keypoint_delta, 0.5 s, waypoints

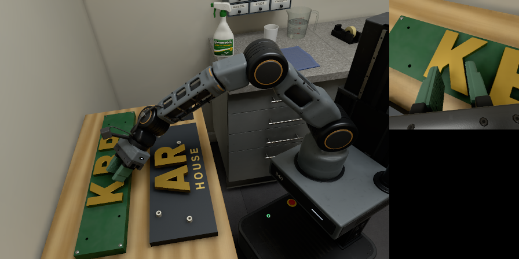R -282 586 506, -65 59 -49, -60 0 80, 32. Base. Camera 1523, -6 65 75, 100 9 0

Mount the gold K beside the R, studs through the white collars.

R489519494503501499502501498 B500500500
